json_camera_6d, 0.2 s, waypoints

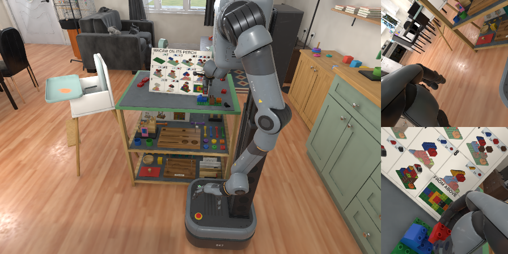R 97 -238 1408, -2 80 59, 5 -59 80, 25, tips 17 25 123, 25 66 125, 6 67 124, -14 43 56. L 85 358 1053, -22 86 46, 82 42 -39, 96, tips 17 13 122, 29 -106 123, 6 -107 125, -18 -107 121. Base. Camera 1520, 2 -81 -59
{"right": {"position": [0.097, -0.238, 1.408], "rotation": [-0.999, -0.047, 0.025, 0.048, -0.593, 0.804], "gripper": 0.025, "thumb": [0.017, 0.025, 0.123], "index": [0.025, 0.066, 0.125], "middle": [0.006, 0.067, 0.124], "ring": [-0.014, 0.043, 0.056]}, "left": {"position": [0.085, 0.358, 1.053], "rotation": [0.530, -0.288, 0.797, 0.818, 0.421, -0.392], "gripper": 0.096, "thumb": [0.017, 0.013, 0.122], "index": [0.029, -0.106, 0.123], "middle": [0.006, -0.107, 0.125], "ring": [-0.018, -0.107, 0.121]}, "base": [0.000, 0.000, 0.000]}

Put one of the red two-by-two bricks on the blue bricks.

{"right": {"position": [0.096, -0.233, 1.404], "rotation": [-0.999, -0.046, 0.025, 0.048, -0.593, 0.804], "gripper": 0.011, "thumb": [0.020, 0.055, 0.113], "index": [0.024, 0.050, 0.119], "middle": [0.006, 0.052, 0.119], "ring": [-0.013, 0.043, 0.057]}, "left": {"position": [0.085, 0.358, 1.053], "rotation": [0.533, -0.286, 0.796, 0.815, 0.426, -0.393], "gripper": 0.096, "thumb": [0.017, 0.013, 0.122], "index": [0.029, -0.106, 0.123], "middle": [0.006, -0.107, 0.125], "ring": [-0.018, -0.107, 0.121]}, "base": [-0.001, 0.000, 0.001]}
